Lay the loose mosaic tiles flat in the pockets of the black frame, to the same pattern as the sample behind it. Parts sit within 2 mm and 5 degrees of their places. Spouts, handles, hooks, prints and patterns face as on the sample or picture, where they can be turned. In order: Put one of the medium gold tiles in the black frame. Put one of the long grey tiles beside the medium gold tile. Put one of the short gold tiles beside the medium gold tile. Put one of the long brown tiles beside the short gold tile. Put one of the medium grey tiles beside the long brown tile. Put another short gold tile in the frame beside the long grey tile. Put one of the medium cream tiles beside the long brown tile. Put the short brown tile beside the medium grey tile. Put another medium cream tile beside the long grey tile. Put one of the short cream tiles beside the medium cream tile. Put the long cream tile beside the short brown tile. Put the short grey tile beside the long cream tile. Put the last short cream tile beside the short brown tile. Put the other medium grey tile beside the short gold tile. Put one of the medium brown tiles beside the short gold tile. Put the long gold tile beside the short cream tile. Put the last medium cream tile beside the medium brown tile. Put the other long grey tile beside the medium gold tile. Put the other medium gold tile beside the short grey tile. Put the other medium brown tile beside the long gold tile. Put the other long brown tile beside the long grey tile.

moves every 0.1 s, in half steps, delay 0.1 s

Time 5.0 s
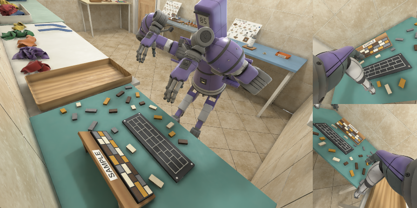C539 R496592465500600500441500419096t515488623i521606624m504606625r487607622e483583544 L528588379500600500559500581096t515512623i521394624m504394625r487393622e610572390

hold
B504498501
B514492503
B528485507
B541479510
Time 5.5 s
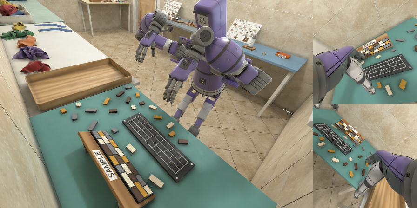C539 R494592463499600500442499419096t515488623i521606624m504606625r487607622e481583542 L526587378499600500559501581096t515512623i521394624m504394625r487393622e609572389

B549475512
B551474512
B549475511
B542478510
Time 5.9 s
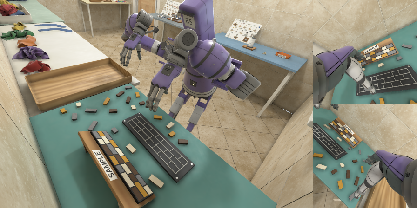C539 R474592448500600500444500417096t515488623i521606624m504606625r487607622e461583528 L509588364500600500556500583096t515512623i521394624m504394625r487393622e593572379

B530484507
B517491504
hold
hold
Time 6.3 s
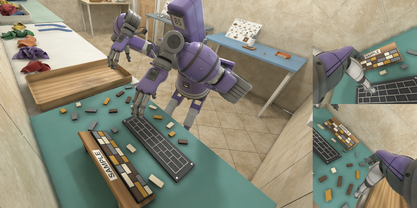C539 R463593440500600500446500416096t515488623i521606624m504606625r487607622e446583518 L499588356500600500554500584096t515512623i521394624m504394625r487393622e582572372

hold
hold
hold
hold
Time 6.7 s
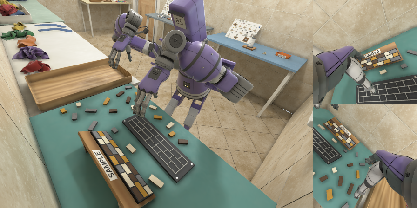C539 R464592441500600500446500416096t515488623i521606624m504606625r487607622e446583518 L500588356500600500554500584096t515512623i521394624m504394625r487393622e582572372

hold
hold
Li499500500m500507500r500502500
Li497500500m500533494r500520501
Li495500500m501555473r501552487
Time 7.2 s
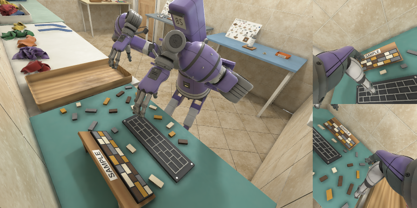C539 R464592440500600500446500416096t515488623i521606624m504606625r487607622e446583518 L500588356500600500554500584096t515512623i520394624m504399625r488395622e582572372

Lm502550457r502562457
Li497500500m502526462r502540448
Lm501508479r502512462
Lr501501487
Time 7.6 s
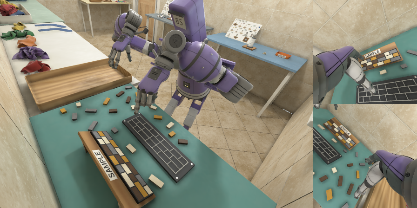C539 R464592440500600500446500416096t515488623i521606624m504606625r487607622e446583518 L500588356500600500554500584071t515512623i516395624m506456582r490460575e582572372

Lm500500494r500500495
Lm500500496
Ri499500500m500493500r500499500
Ri497500500m500467494r500480501
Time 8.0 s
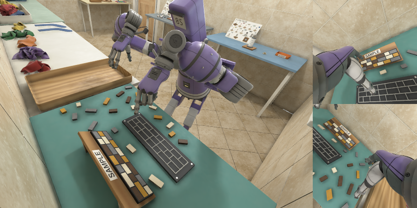C539 R464592440500600500446500416096t515488623i521606624m504606625r487607622e446583518 L500588356500600500554500584071t515512623i515395624m506456575r490460567e582572372

Ri495500500m501445473r501448487
Ri495500500m502450457r502438457
Rm502474462r502460447
hold
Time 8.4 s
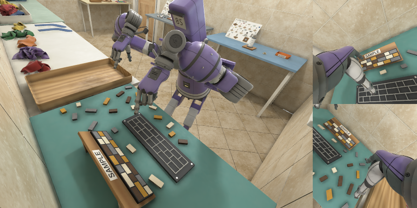C539 R464592440500600500446500416073t515488623i516605624m505547590r489544593e446583518 L500588356500600500554500584071t515512623i515395624m506457574r490460566e582572372

Rm500498493r501499488
Rm500499494r501500495
Rr500500497
hold
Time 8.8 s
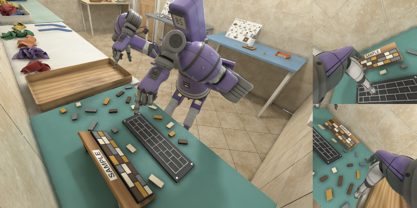C539 R464592440500600500446500416072t515488623i515605624m506543576r490540568e446583518 L500588356500600500554500584071t515512623i515395624m506457574r490460566e582572372

R499502497t500503501i500492502 L502502501t500497501i500507502
R496508488500506500500t500508502i500486502 L504510508500498500500t500492501i500513501
R489518473500514500500t500511501i500484497 L508520517500494500500t500489501i500515498
R483532454500524500500t500512500i500488493 L514534529500490500500t500488500i500511494
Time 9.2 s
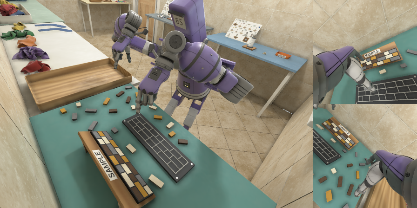C539 R463593439500600500443500418061t515493625i515594626m506543574r490540566e446583517 L501589358500600500553500585060t515506624i515406626m506457574r490460566e582573372

R477542438500530500500t500509498i500490486 L517546538500486500500t500490497i500511487
R473550429500534500500t500509493i501489486 L520554545500484500500t500489491i501511485e512512493
R471552425499538502500t500512485i501490490 L521556548500482500500t500488483i501510489e514498497
R473552426499538502500t500511485i501495496 L522554549501482498500t500491486i501508496e513494499
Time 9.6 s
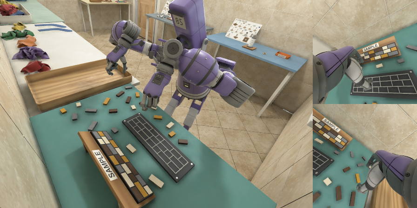C539 R458603425501600500426501432038t516508620i516577610m506543574r490540566e444582507 L505599366500600499544501590036t516491619i516422610m506457574r490460566e585576370

R473552426499538502500t501510489i501498499 L524558550501484498500t500490491i500503499e509490501
R472552423499538502500t499500500i500498499 L522566549501484498500t499500500i500501499e505486503
R471554422499538502500t500500502i501495499m500500498r500500498 L522572549502482501500t500498500i500504499m500500498r500500498e499488504
R471560425500538500500t501505498i500498500m500501500r500500499 L522572549502482501500t501497499i500501500m500499500r500500499e489502502
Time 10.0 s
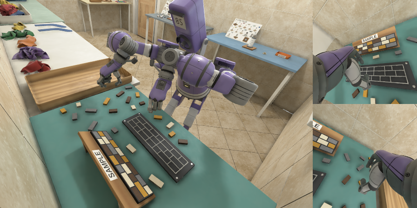C539 R452614409500600500410500455027t516516609i517573607m506543574r490540566e443582490 L510613377500600499532501595026t515483608i517427607m506457574r490460566e587574370

R471570425500538500500t500501498 L521572551500484500500t501499498i500499500m500499500e482496505
R471574425499538502500t500502498i500498500m500500499r500500499 L521574548501484498500t501495498i501503499m500500499r500500499e476494508
R472574423499538502500t500501499i500500501m500500501r500500501 L522574549501482498500t500499499i500500501m500501500r500500501e469492510
R472566423497538501500i500499500m500500501 L522566549503482499500t500499500i500502500r500500501e464502510
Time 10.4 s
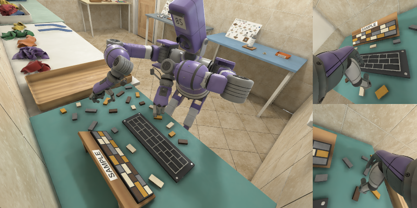C539 R446628393500600501402501482023t516519607i517570607m506544573r490540565e446586472 L514629387500600500520500598021t516479606i517430607m506456573r490460565e584573371

R473558426497536501500t501503499i500502500m500500501 L522556549500484500500t500499501i499498501m500500501e463496511
R474548434499532502500i500501500 L519546544500486500500e463490516
R480534450499526502500t500501500 L514534533500488500500t500499500i500499500e471494511
R486522467499518502500 L510522521501492498500e482502505
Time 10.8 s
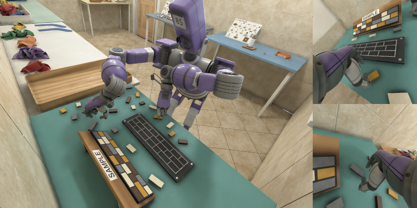C539 R441640379500600501400500507020t517522606i517571608m506544574r490540566e454592454 L519640397500600499509501600020t516478607i517428608m506457574r490460566e576572374

R493512478499510502500 L505514513501496498500
R495508489 L503506507
R498502496498502499500 L501502503
hold
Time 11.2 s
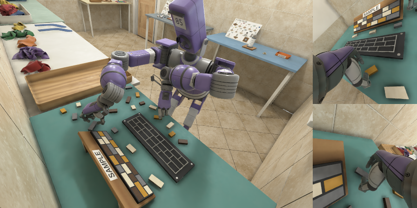C539 R439643375500600500401500514020t517522607i517571608m506544574r490540566e459594447 L520642399500600500506500600020t516477607i517429608m506456574r490460566e572572375

R500500500
L500500500
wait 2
L499502502
L496506502
L494510501
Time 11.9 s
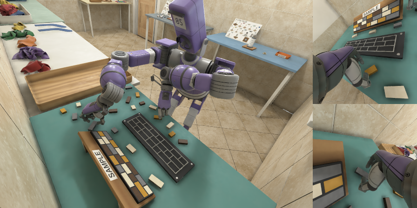C539 R439643375500600500401500514020t517522607i517571608m506544574r490540566e459594447 L520643400500600500506500600020t516477607i517429608m506456574r490460566e572573375

L493510500
L494510501
L494510501
L494510501499498502500
